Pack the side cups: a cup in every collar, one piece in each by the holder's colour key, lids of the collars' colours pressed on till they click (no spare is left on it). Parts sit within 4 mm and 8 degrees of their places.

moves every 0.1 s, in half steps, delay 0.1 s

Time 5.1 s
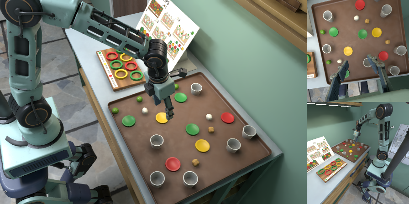C550 R517689404515598510555500416071e428585397

R565526587504496493500
R565526585504496493500
R565526585504496493500
R565526585504498493500
R563526584504498493500
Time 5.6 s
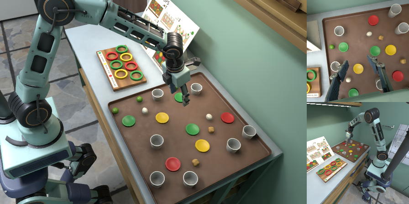C550 R534696427519597513557500418071e442595411

R563526584506498493500
R563526584504496493500
R559522577e541554541
R551520569503498497500e536552536
R542516554
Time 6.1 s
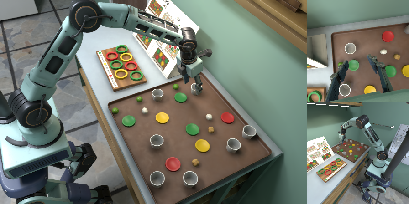C550 R550703449522596516559500419071e455609422

R531512539
R519506523
R509502513
hold
R502500500500500498500
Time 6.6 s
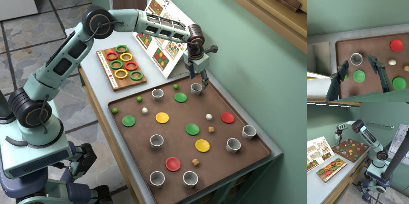C550 R556706457523596517559500419071e458615424

hold
hold
hold
hold
R499510504
R498522508
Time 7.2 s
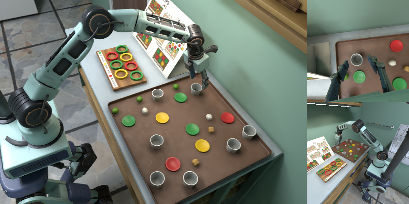C550 R556706457524596517559500419071e458615425

R498536510
R498540508
R499538504
R498530500
R500518500
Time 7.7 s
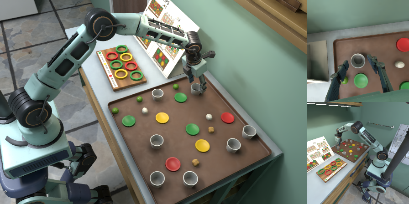C550 R556716459523596517559500419071e460618426

R500508500500500500475
R500504500
R500504500
hold
hold
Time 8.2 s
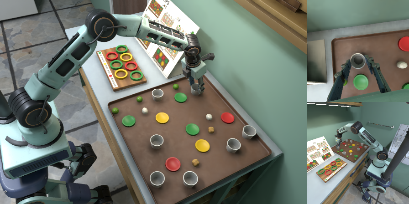C550 R556717459523596517559500419051e461619426

hold
hold
R500500500500500500494
R500498500
R500480500
R500458502
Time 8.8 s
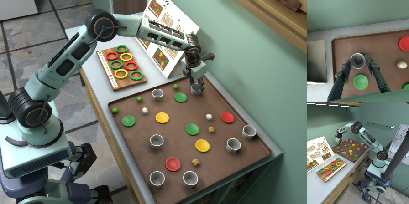C550 R556716459523596517559500419050e460618426

R495438505500498500500
R485426511500494500500
R463428526500492500500
R442440543500490500500e450462508
R427466554500488500500e445466513
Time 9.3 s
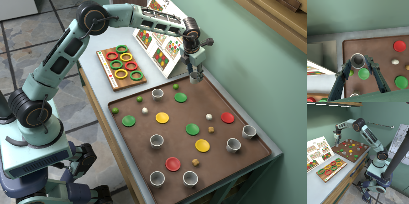C550 R548698465523595519564500423050e452609425

R417486559500486502500
R414498561500486502500
R414502563500484502500
R416504561500484502500
R414504561500484502500
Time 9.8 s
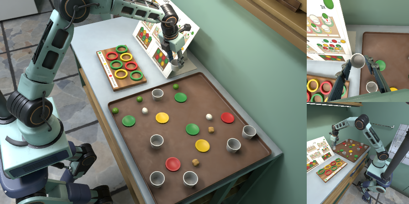C550 R525697481520596522574500433050e438602427

R414502561500484500500
R414502563500484500500
R414502563500484502500
R414504561500484502500e462494513
R414502563502484500500
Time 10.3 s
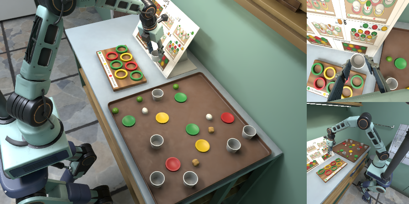C550 R502698498516596524583500444050e427599430

R414502563500484500500
R414502561500484502500
R414504563500486502500
R414504561500486500500
R414502561502488500500
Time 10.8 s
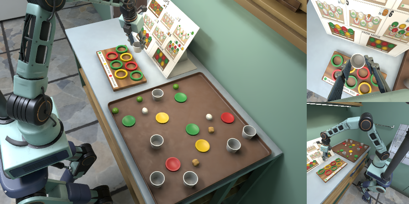C550 R478698515513596526590500457050e418599434

R422502556502490500500
R431502551502490500500
R445502540
R460502529
R475500516
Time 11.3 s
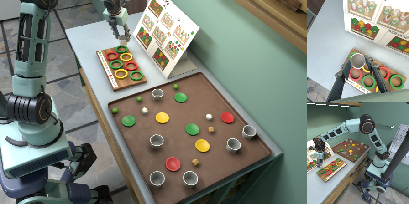C550 R461699527511596527593500462050e413600437

R487500509500500500500
hold
hold
hold
hold
R501514502e493506511
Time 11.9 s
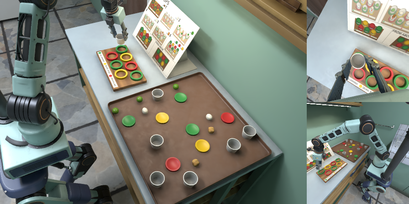C550 R460699528511596527593500462050e412601438

R501530504e496512516
R501544504
R502546500
R502540500
R502532500
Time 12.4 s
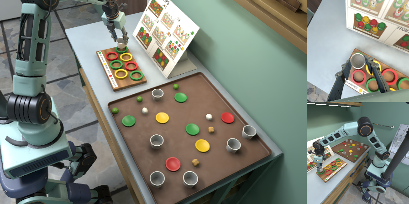C550 R460708529511596527593500462050e412604442

R500520500
R498514500500500500512
hold
R500504500
hold
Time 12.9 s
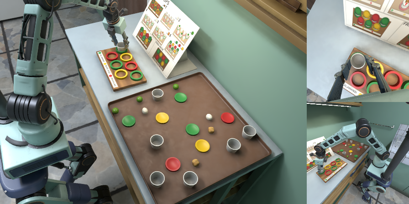C550 R460713529511596527593500462062e413605443

hold
hold
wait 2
R500478500
R503458497500500500509
R517446484500502498500
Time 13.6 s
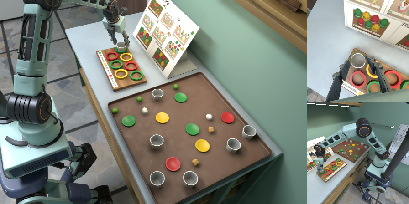C550 R460708529511596527593500462062e412604441

R535446468500504498500
R556460450500506498500
R574480436502510499500
R580494430502512499500
R580500428503512497500
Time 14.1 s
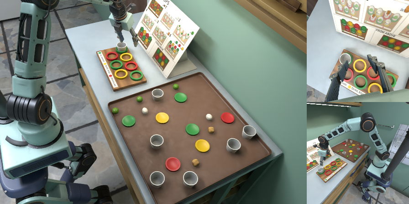C550 R476700515515595528590499456071e417597432

R578504429503510497500e519488476
R580504428503512497500
R580504428503512495500
R580502428503512495500
R578502429503514497500
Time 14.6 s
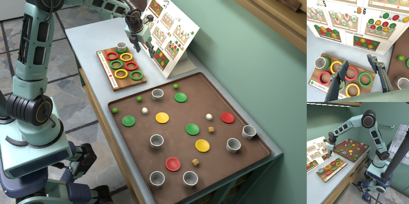C550 R498701495521593530585498447071e423594425

R578504429503514497500
R578504429503514495500
R578504429503514495500
R578504429503514495500
R578504429503514495500
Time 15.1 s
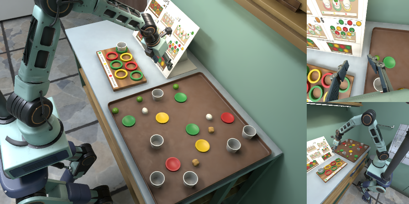C550 R519702476529591530577497436071e432594419

R578504429503514495500e532508488
R578504429503514497500e534510488
R578504429503514497500e539512485
R580504428505514495500e540512481
R578504429505514495500
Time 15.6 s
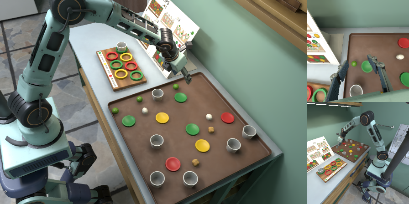C550 R541703456536589530568498426071e443597414

R577502431503514495500
R578504429503514495500
R578504427503514495500
R576504429503514495500
R577504431503514495500
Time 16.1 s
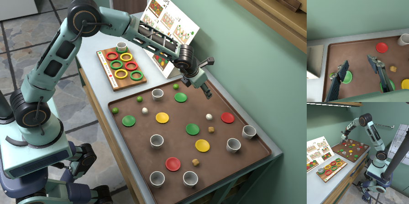C550 R562704437543586528557498418071e455603408

R577504431503512495500
R578504427503512495500
R578504429503512495500
R578504429503512495500e547542477
R578504429503510497500e550548475
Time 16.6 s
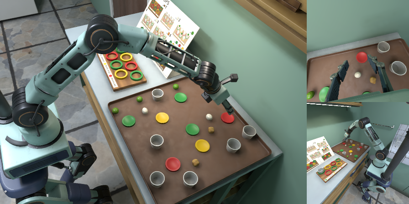C550 R584705417549584525548499412071e469613401

R577502431503510497500e549552471
R572502436503508495500e545554468
R561504445
R550502457500502498500
R537502468500502498500
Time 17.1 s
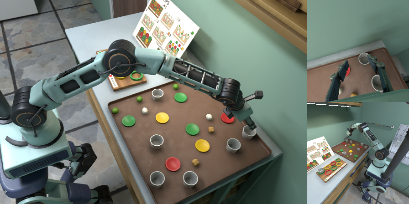C550 R601706401551583524543500410071e481628393

R523500481
R512500493
R505500497
hold
hold
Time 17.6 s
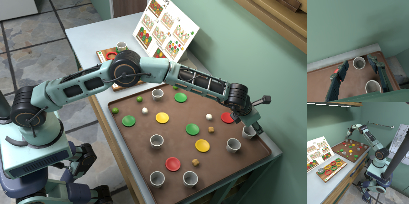C550 R605706398552582524542500409071e483632391

hold
R503518503
R505538503
R504548501
R500542500
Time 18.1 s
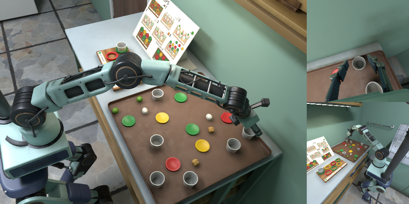C550 R606712398552582524542500409071e484635391

R500530500
R500518500500500500475
R500508498
hold
R500502500
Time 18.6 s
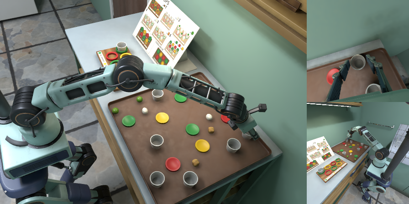C550 R606717398552582524542500409053e485637390

hold
hold
hold
R500480500500500500494
R498458501
R495434505500496500500
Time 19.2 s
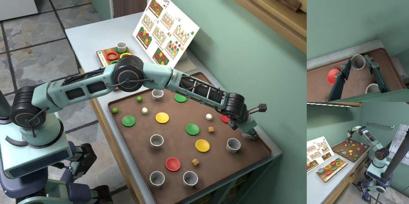C550 R606714398552582524542500409051e484635390

R486428513500492500500
R466428528500490500500
R443440545500486502500
R429464558500482502500e452430525
R422486565500480502500
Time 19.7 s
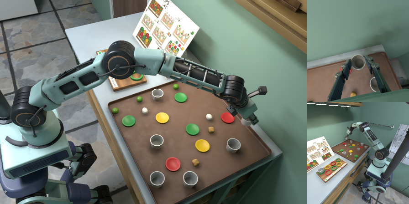C550 R596697406550582529551499414050e475618394

R419498566500480502500
R417500566500480502500
R419502566500478502500
R419504566500478502500
R419504566500478502500
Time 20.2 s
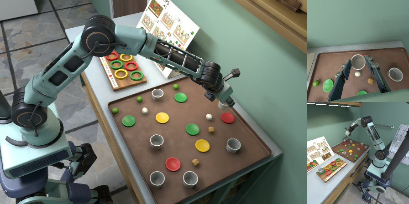C550 R574696425544582538566499425050e462604396

R417502568500476502500
R419500566501476502500
R419502566501476502500
R417502568500476502500e466480512
R416502570500476502500
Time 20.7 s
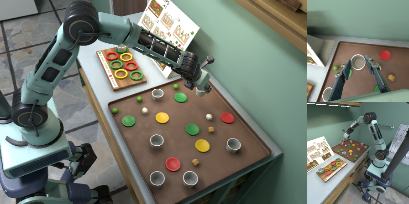C550 R551697443534582547581499442050e451596397

R419502568500476502500
R421502567500476502500
R419502568500476502500
R417502568500476502500
R417502568501476502500
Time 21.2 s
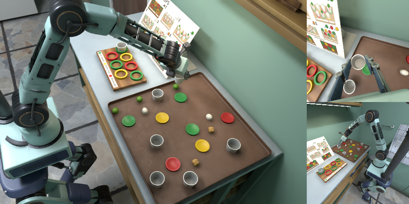C550 R529697462523582552592499461050e443592399

R419502566502476500500
R419502566500476500500
R419500568500478502500
R419500568500480502500
R417502568500478500500
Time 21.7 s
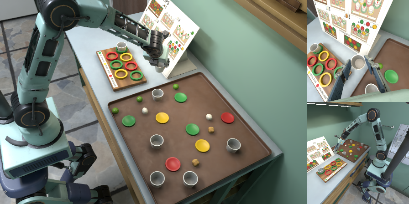C550 R507697480511582556598500482050e438590402

R419502566500480500500
R419502568502480500500
R416502570502482500500e483500525
R419502566500484500500
R427500560500486500500
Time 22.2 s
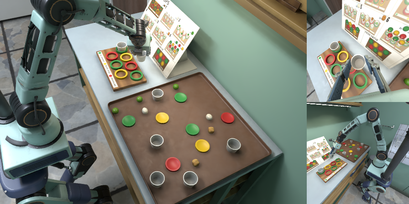C550 R484698499500582557600500500050e433590408

R437500552501490502500
R450500543
R461500533
R475500518
R490500508
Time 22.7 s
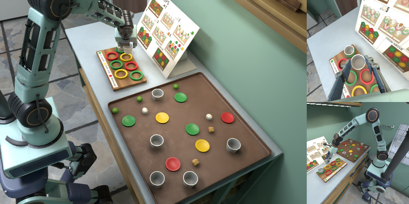C550 R469698511496582557600500506050e431590412

R497500503
hold
hold
hold
hold
R500514502
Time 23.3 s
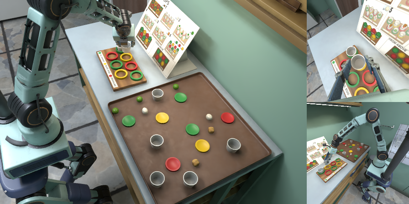C550 R469698511496582557600501506050e431591412

R497530503
R497542505
R497546503499500498500
R498544500
R499534498
